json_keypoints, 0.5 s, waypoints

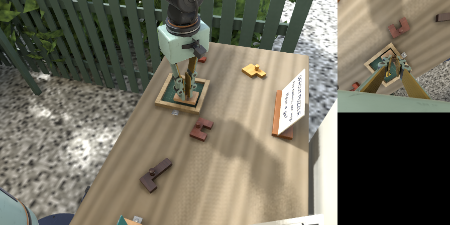R 601 -449 72, 0 0 -100, -71 71 0, 15. Camera 32 -636 675, 59 27 -76, 33 -94 -7
{"arm": {"points": [601.6, -448.9, 192.2, 613.7, -461.2, 72.2, 589.2, -436.7, 72.3]}}

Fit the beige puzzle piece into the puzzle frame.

{"arm": {"points": [602.3, -449.3, 187.0, 609.3, -456.6, 67.1, 595.2, -442.4, 67.0]}}
